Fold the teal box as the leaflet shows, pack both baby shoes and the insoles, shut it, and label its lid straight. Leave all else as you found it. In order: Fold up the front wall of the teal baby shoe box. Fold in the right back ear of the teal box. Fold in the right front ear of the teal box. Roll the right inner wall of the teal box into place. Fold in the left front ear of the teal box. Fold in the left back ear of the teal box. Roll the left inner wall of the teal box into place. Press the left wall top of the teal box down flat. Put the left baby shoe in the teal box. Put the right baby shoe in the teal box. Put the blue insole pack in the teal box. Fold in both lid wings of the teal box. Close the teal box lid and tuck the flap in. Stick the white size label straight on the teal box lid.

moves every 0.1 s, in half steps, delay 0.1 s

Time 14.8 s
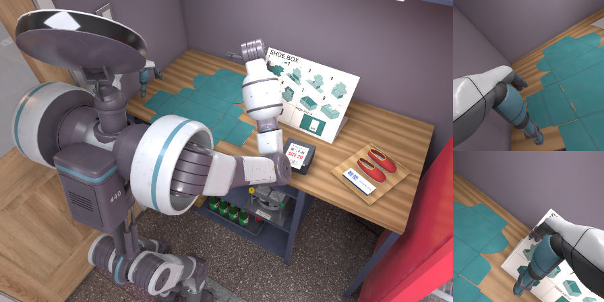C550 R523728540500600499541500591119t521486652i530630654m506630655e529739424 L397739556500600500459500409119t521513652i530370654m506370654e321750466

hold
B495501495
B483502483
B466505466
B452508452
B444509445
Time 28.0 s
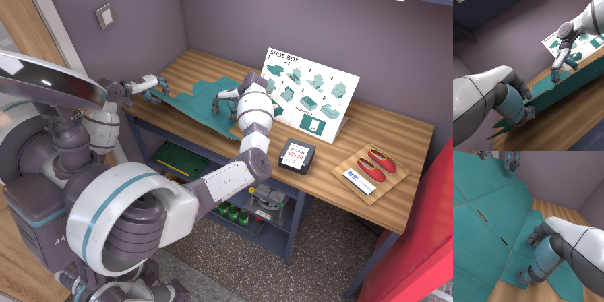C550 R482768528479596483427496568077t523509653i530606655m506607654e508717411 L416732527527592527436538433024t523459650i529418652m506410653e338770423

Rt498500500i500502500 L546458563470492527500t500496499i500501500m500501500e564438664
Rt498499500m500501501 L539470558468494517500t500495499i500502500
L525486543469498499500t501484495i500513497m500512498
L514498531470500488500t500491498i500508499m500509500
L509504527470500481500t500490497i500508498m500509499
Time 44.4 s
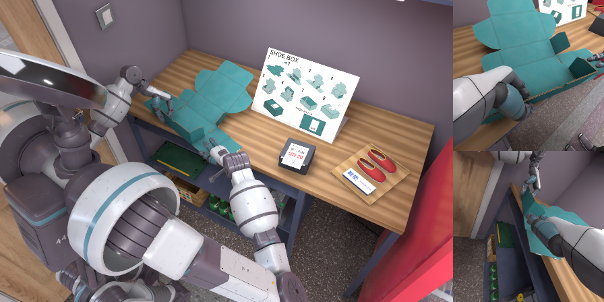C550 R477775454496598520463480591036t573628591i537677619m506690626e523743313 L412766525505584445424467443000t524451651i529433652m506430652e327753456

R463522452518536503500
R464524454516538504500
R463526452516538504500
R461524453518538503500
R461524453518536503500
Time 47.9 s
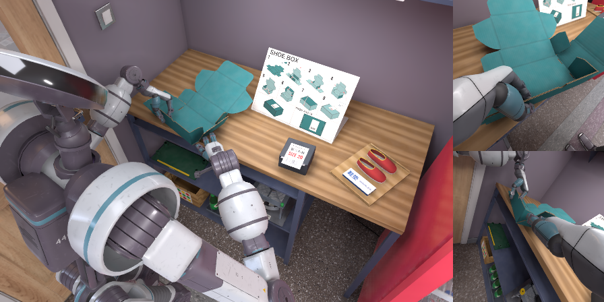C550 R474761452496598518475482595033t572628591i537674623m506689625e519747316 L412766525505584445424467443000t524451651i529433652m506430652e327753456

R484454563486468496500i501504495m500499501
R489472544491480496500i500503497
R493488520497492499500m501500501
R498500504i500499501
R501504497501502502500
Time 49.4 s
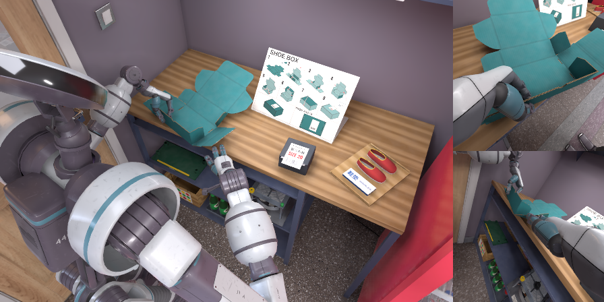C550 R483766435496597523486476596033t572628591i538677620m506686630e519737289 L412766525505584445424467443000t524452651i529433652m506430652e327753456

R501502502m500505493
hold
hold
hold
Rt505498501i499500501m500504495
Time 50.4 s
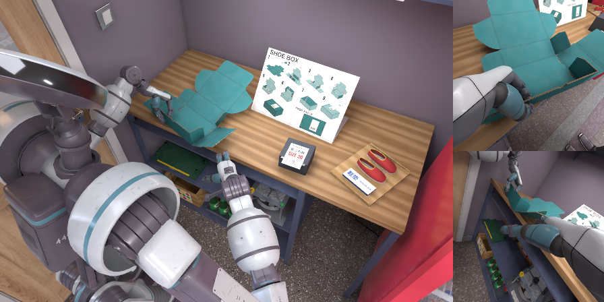C550 R485767432497597523486476596098t604549631i532666628m506668637e520735285 L412766525505584445424467443000t524452651i529433652m506430652e327753456

Rt432434496i499495502
Rt461466486
Rt487485489
Rt494492493
hold
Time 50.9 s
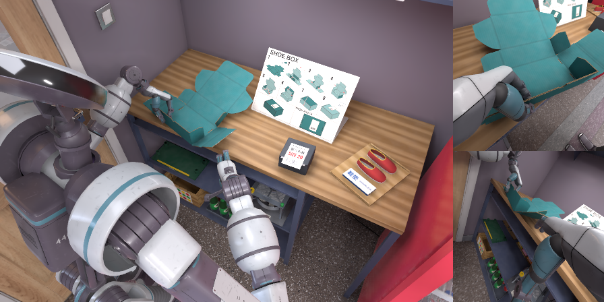C550 R485767432497597523486476596119t524457633i530660630m506661632e520735285 L412766525505584445424467443000t524452651i529433652m506430652e327753456

R503500512500504507500t498500499m499499500
R507496528501510521500
R511494542500514532500
R513494546501514537500
R511496547502516538500i500499500
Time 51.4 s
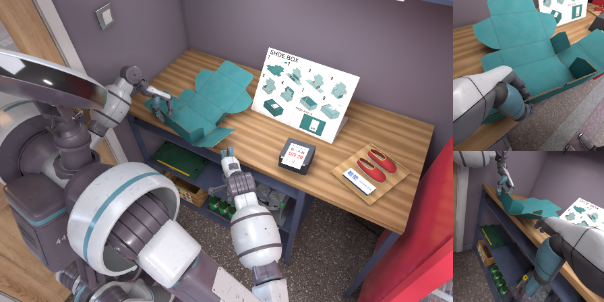C550 R486766438484596525497475597119t521456630i530660630m505660632e519737288 L412766525505584445424467443000t524452651i529433652m506430652e327753456

R513496546502516536500t500503502i500498502m500499501
R512496544502516536500t500501500i500499500m501500500
R512496544502516536500t500503502i500498502m500499501
R510496545502516536500t501500500i500501500
R510496545502516536500t500502502i500499501
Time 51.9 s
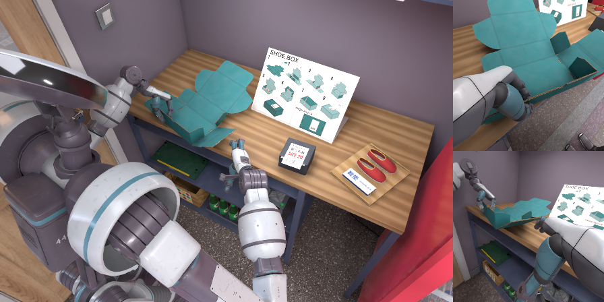C550 R488764449458585530518475595119t521458632i530658632m506659632e516743294 L412766525505584445424467443000t524452651i529433652m506430652e327753456

R510496545502516536500t501500500i500500501m500499501
R510498545502516536500i500499501
R510498545502516536500
R510498545502516536500t500501500i500499501m500499501
R508498544502516536500
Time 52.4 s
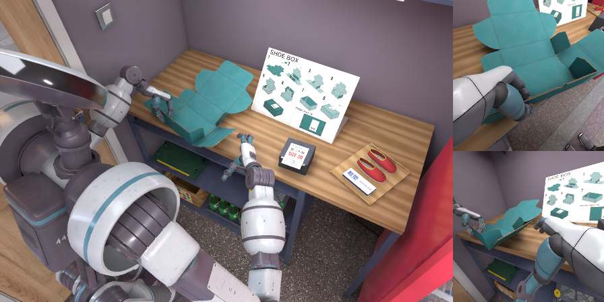C550 R490762460438568539538482591119t522458632i530658633m506658634e510750301 L412766525505584445424467443000t524452651i529433652m506430652e327753456

R508498544502516536500
R508500544501516534500t500501501i500499501m500499501
R509500543501516534500
R508498544502518536500i500499501
R508498544501518537500
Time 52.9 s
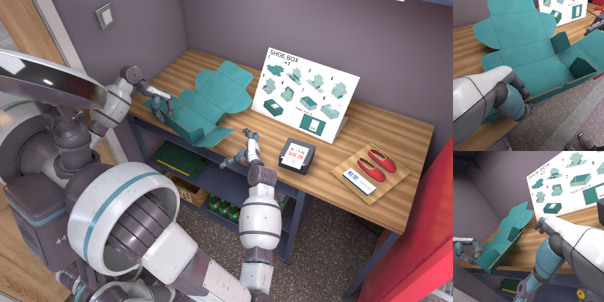C550 R492761471426546550553494584119t521460633i530656634m506657635e503757309 L412766525505584445424467443000t524452651i529433652m506430652e327753456

R505500548501516537500
R506502554502516536500
R508510565503512528500
R509516578501508518500
R511520589500502507500
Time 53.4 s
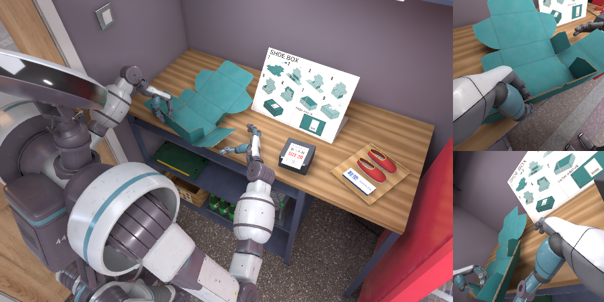C550 R494760485423522560563509577119t521460633i530656635m506656635e493764320 L412766525505584445424467443000t524451651i529433652m506430652e327753456

R506524594499500503500
R492518588498498501500
R467510582495498503500
R447502575493496504500t500499499i500501499m500501499
R436498573494496506500
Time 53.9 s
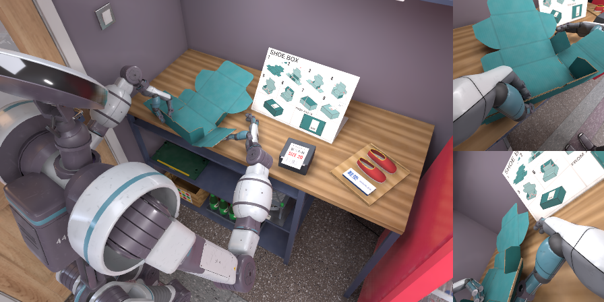C550 R491763506421520558561514578119t521460633i530656635m506656635e492764342 L412766525505584445424467443000t524452651i529433652m506430652e327753456

R434496569494496506500t500497498i500502498m500502498
R433494567494494506500e500486563
R447492552496494505500t500501501i500498501m500499500e514482547
R473492525500496500500t500507505i500495504m500497502
R491494501502498496500t501513509i500490506m500495503
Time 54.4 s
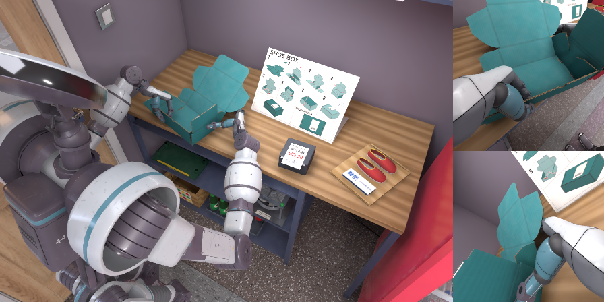C550 R477761522417517553555519581119t520457631i530657633m506658633e490762358 L412766525505584445424467443000t524452651i529433652m506431652e327753456

R496492493t501519512i500487507m500493503
R497490495502500496500t501519511i500488506m500493503
R498492497502500496500t501516509i500491504m500494503
R499492494502498496500t501512507i500494503m500496503
R497494495t501510505i500495502m500497502
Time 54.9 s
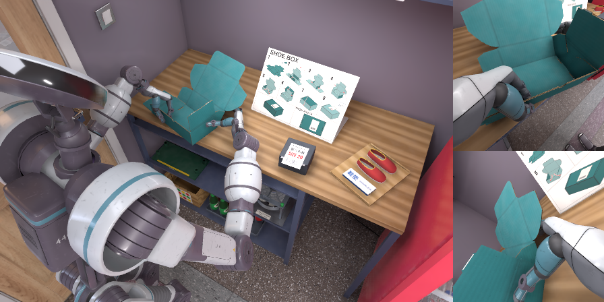C550 R476759520417519552555515582119t520476643i529641642m506648638e491762357 L412766525505584445424467443000t524451651i529433652m506430652e327753456

R496494493500498500500t502509504i500496502m500497502
R496494493t501511504i500495503m500496503
R496492493t502512504i500494504m500494504
R496494493498500501500t502512503i500494504m500494504
R496494493499498503500t503511503i500494504m500494504
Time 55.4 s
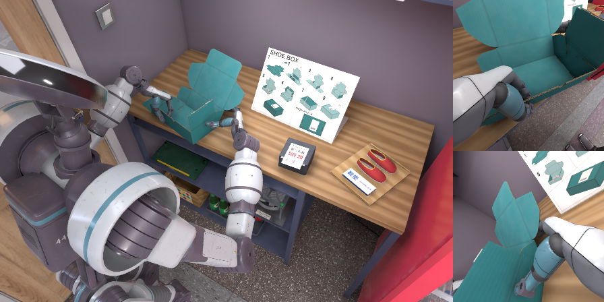C550 R475757517416519551553515583119t519488649i529633646m506642643e492762355 L412766525505584445425467443000t524451651i529433652m506431652e327753456

R494496494498498504500t503510502i500494504m500495504
R494494494498498504500t502510502i500494503m500495503
R492494495495498503500t502510501i500493503m500495503
R491494493496498505500t503509502i500493503m500495503
R491496493494498506500t503509504i501491506m500490507
